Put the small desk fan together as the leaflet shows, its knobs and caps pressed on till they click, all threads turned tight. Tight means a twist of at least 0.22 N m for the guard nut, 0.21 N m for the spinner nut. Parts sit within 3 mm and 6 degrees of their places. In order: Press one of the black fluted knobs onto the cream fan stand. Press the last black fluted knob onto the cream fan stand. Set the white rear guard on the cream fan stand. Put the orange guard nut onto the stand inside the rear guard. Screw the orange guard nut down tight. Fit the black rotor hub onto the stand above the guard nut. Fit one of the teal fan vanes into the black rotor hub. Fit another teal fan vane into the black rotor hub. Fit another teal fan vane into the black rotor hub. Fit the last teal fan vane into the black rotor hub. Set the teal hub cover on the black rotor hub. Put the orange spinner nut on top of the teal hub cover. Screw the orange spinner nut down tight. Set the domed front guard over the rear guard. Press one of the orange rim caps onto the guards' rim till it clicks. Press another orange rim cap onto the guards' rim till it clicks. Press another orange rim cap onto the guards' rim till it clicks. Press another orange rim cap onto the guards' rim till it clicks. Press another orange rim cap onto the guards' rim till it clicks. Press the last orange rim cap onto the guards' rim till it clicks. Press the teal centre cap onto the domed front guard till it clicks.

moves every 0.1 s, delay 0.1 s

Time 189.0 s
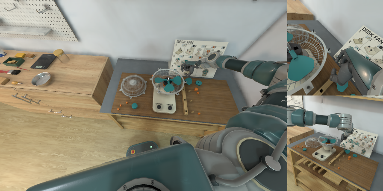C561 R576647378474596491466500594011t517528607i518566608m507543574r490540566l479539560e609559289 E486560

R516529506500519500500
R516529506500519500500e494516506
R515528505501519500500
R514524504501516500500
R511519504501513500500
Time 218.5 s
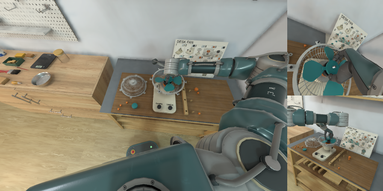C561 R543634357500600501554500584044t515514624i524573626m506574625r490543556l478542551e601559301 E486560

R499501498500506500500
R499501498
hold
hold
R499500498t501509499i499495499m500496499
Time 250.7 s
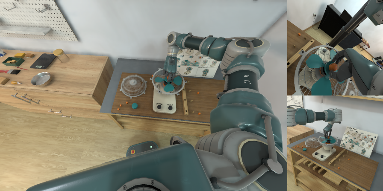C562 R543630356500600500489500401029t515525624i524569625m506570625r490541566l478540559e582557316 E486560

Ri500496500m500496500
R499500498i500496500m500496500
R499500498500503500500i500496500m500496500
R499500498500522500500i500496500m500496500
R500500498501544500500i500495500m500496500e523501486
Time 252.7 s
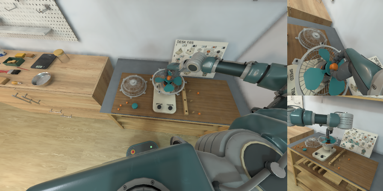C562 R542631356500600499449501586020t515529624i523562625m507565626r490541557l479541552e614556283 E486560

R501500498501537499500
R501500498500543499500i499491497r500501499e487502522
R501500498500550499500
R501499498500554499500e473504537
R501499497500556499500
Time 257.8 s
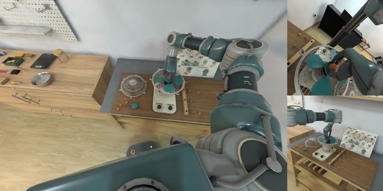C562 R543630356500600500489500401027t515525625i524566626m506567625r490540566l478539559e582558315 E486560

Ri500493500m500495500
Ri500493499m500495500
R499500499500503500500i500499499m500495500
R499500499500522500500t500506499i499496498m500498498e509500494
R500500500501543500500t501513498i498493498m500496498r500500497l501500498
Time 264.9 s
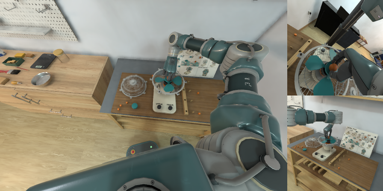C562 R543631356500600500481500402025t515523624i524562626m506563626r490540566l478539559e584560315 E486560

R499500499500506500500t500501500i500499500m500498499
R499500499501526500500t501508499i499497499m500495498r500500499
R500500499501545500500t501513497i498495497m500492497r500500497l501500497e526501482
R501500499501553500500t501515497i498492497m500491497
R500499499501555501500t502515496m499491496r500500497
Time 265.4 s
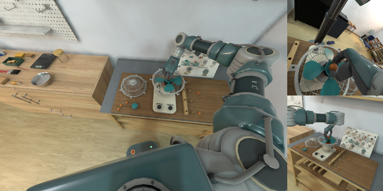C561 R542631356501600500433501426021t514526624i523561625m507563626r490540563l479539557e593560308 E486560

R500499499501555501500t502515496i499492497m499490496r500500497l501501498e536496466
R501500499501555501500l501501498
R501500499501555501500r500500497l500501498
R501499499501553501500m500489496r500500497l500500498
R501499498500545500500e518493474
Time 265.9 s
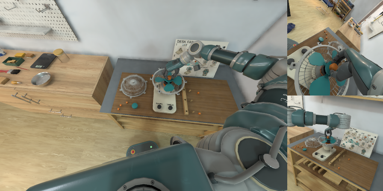C561 R542630356500600500401500516020t515527624i524561625m506563626r490540559l479540554e610558290 E486560

R502500498500539500500t502513497r500501498l500501498
R501500498501536500500
R501500497501533500500
R501500497500532500500m499488495r500501499l500501499
R501500497500531500500
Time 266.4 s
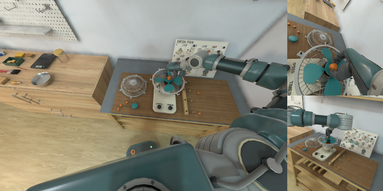C562 R542631356500600500431500573020t515528624i524562625m506564626r490541557l478541552e614556283 E486560

R501500496500532500500
R501500496500535499500t500513497r499501499l500500499
R500500497500537499500
R500500497500542499500
R501500497500548499500e483505527
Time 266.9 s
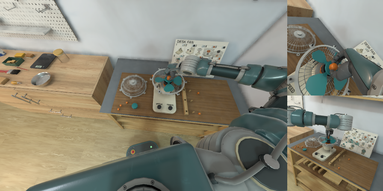C562 R542631356500600500491500600020t516528624i524562625m506564626r490542556l478542551e612558286 E486560

R501500497501553499500
R500500497501555499500e471506538
R500500497500555499500
R500500497500555499500
R500500496500541499500e473508524
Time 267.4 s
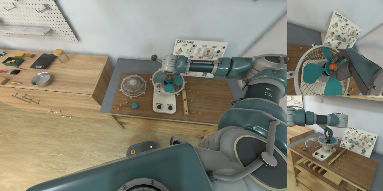C562 R543631356499600501583500556020t516527624i524562625m506563626r490542556l478542551e596563304 E486560

R500499496499519499500e487502511
Re495500504
hold
R499499496t498513496i498492498m500489495r500501499
Rt499506498i499496499m500495498
Rt500499500i500500499m499500500r500499500
Ri500501500m500501500r500499500
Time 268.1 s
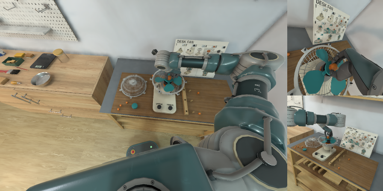C562 R543631356500600500587500549021t516527624i524562625m506563626r490543556l478542551e593563307 E486560

Rt500498500i500501500m500501500
R499500497500486500500t500498500i500501500m500502500
R499500498500464500500t500497500i500502499m500503499
R500500498500449499500t499494500i499508499m500509499r500499502l500499501
R500499497500445499500t499496500i499509499m500507499r500499506l501498505e533489464
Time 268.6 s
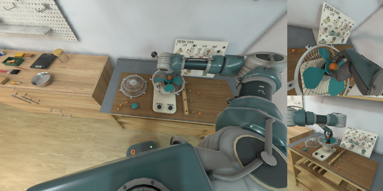C562 R543631356500600500566500575028t516524624i525567625m506567626r490542556l478542551e601561300 E486560

R499499498500444500500i499508500m501504500l501498504
R499499499500444500500i500502500l501499506
R499499499500449500500i500499501r500500502
R500499499500457501500r500500502l500499504e513492479
R499499499500463501500r500500502l500500502
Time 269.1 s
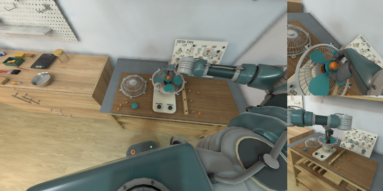C561 R542631356501600499475501597038t516520624i524574625m507573625r490541562l479540557e613557285 E486560

R499499499501465501500r500500502
R500499499501467501500r500500502l501500501
R501498500500469500500r500500502
R500499499500470500500
R499499499500468500500
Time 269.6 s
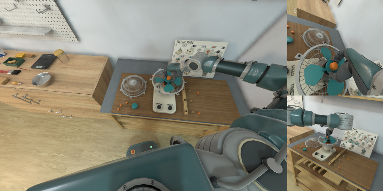C561 R542631356501600500423501564038t516520624i524573626m507573625r490541565l479539560e613556284 E486560

R499499498500466500500e492501515
R498499498500463500500
R499498499500457500500
R499499498500450500500e477505532
R498499499500446500500
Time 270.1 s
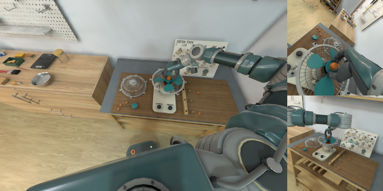C561 R543631356500600500400500499038t516520624i524573626m507573625r490541566l479539560e606557295 E486560

R498499499499444499500
R499500498499444499500e462504537
R500500498499444499500
R500499498500445498500e463499528
R500499498500446498500
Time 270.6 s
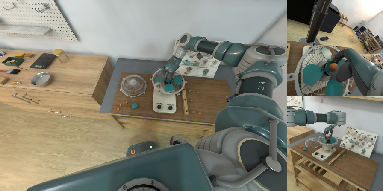C562 R542630356499600500449500414038t516520624i524573626m507573625r490541566l479539560e588558312 E486560

R500499499500463498500
R500500499499484498500
hold
hold
hold
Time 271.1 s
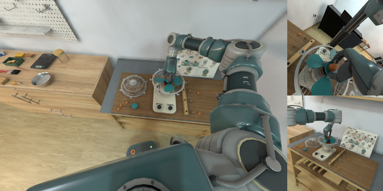C562 R543631356500600500490500401038t516520624i524573626m507573625r490541566l479539560e582559315 E486560

hold
R499499498t499504500i500495500m500495500
R499499498501500500500i500494500
Rt500504500i500494500m500495500
Rt500504500i500494500m500495500
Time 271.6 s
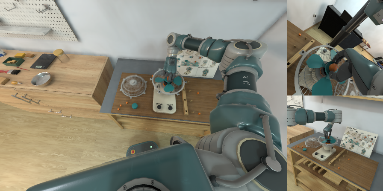C562 R543631356500600500490500401030t515523624i524568626m507569625r490541566l479539560e582559315 E486560

Rt500504500i500494500m500495500
Rt500499500i500494500m500495500
Ri500494500m500495500
R499500498500504500500t500503499i500498499m500498499
R499500499500521500500t501512498i499496498m499497498r500500499l500500498e508500495
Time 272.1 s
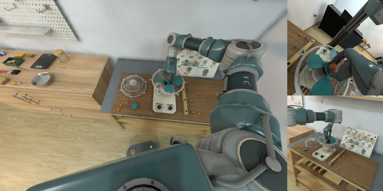C561 R543631356500600500489500401024t515523624i524561626m507563626r490541566l479539560e583559315 E486560

R500500499500540500500t501519496i499494498m499495497r500500497l500500497
R500500499501549501500t502519496i499493498m499493497l501500497
R499500498501551501500i499492498m500491497r500500497l501500497e533500474
R499499498501551500500i498491497m500490496r500500497
R499500499501551500500l500500498
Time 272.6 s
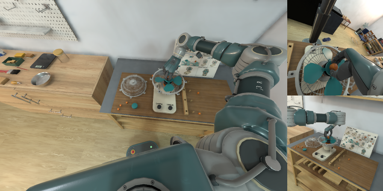C561 R542631356501600500423500436020t514528624i524561625m506564625r490540562l479539556e597558304 E486560

R500500499501551501500r500500497l500500498e531496467
R501500499501551501500
R501500499501547501500r500501497l500501498
R501500499501543500500
R501500499501539500500
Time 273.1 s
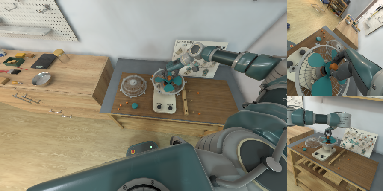C561 R542631356500600499402500521020t514528624i524561626m506564625r490541558l479540553e611556289 E486560

R501500498501534500500i498490497m499489496r500501498l500501498
R501500498501531500500
R501500498501530500500
R501501498500530499500r499501499l500501499
R501501498500530499500
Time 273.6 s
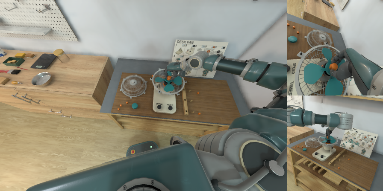C561 R542631356499600499436500577020t515529624i524562626m506565626r490542556l478541551e614556283 E486560

R501501497500530499500e499507500
R501501497500535499500
R501500498500542498500e492516511
R501500498501547498500
R501501497501550499500
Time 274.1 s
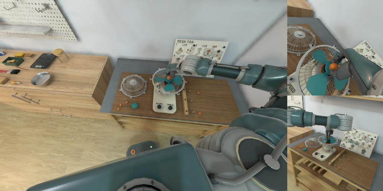C562 R542631356499600499492501600020t515529624i524563626m506565626r489542556l478542551e611561287 E486560

R501500497501551499500e474513534
R501500497500552499500
R501500497499540498500
R500500497499520498500
hold
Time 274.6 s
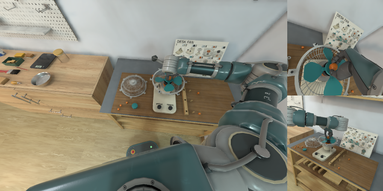C562 R543631356499600501567500574020t516529624i524562626m506564626r489542556l478542551e600567300 E486560

R501500496
Rt499514496i498488496r500501500
Rt499507498i499494498m500495498
R500499496t499500500i499500500m500501500r500499500
Rt500499500i500501500r500499500
R500500497t500499500i500501500m500502500
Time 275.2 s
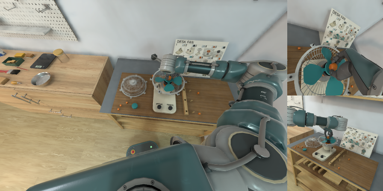C562 R542631356499600500568500573023t517527625i524564626m506566626r490542556l478542550e599567301 E486560

R500500497500488499500t500498500i500501500m500502500
R500501498499466499500t500497500i499502500m500502500e522489478
R500500498499450499500t499492500i499510499m500507500r500499504l501498502
R500499498500445500500t499494500m500506500l501498505
R499499498501448500500t499497500r500499507l500499504
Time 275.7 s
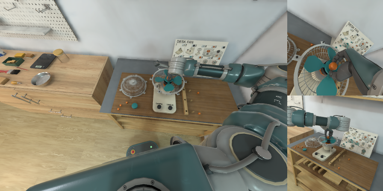C561 R542631356500600499513501599037t516521624i523573626m506572626r490541559l478540553e609562290 E486560

R499499499501454500500t499500500i500501500l500499503e516487476
R499499499500458500500i500498500r500499504l500499504
R499498500500462500500r500500502l501499504
R500499499501465500500r500500502
R500499499501467500500r500500502
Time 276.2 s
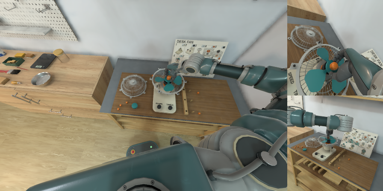C561 R542631356501600499442501581038t515521624i523573625m506573626r490540565l479539558e614558282 E486560

R500499499501473501500l500500501
R498498500500485501500
R498499499500495500500
hold
hold
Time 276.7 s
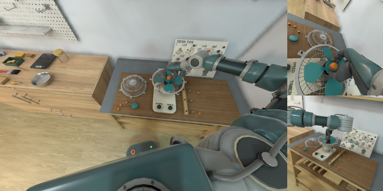C561 R542631356500600500423500564038t515521624i523573625m506573626r490540566l478539559e614558283 E486560

hold
Rt500502500i500498500m500497500
R499498499t500505500i500495500m500494500
Ri500495500
Rt500505500i500495500m500494500
R499500498t500504500i500495500m500494500
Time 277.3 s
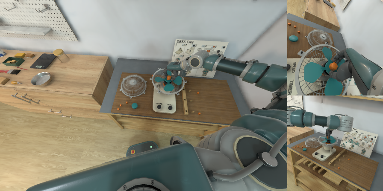C561 R542630356500600500423500564028t515525624i523569625m506568626r490540566l478539559e614558283 E486560

Rt500504500i500495500m500498499
Rt500505500i500494500
R500500498500502500500t500506499i500497499m500495498
R500501498500513500500t501517494i499491497m500488496r500500498l501501498
R499501498500525499500t502527490i498486495m500483494r500500497
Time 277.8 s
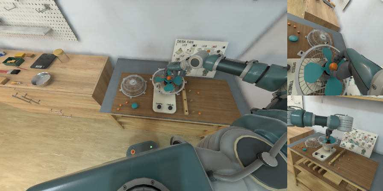C561 R542630356500600500425500567022t515529625i524565626m506566626r490540566l478539559e614558282 E486560

R499500497500531500500t503530487i497484494m499482492l501501497
R499500498500535500500t504530488i497484494m499481492r500500497e499508500
R500500498500538500500r500500497l500500498
R500500499501541499500l500500498
R500500499501541499500r500500497l500500498
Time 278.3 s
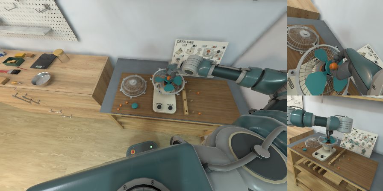C561 R542631356499600500478500598019t515531624i524564625m507566626r490540561l479540556e613562285 E486560

R500500498500535500500
R500499498500528500500t503523491i498488496m499485494r500501497l500501498
R501499498500521499500t503522492r500501497l500501498
R501500498500515499500t504525490i498487495m498483493l500501498
R501500498500509499500t504529488i497485495m498482492r500501498l500501498
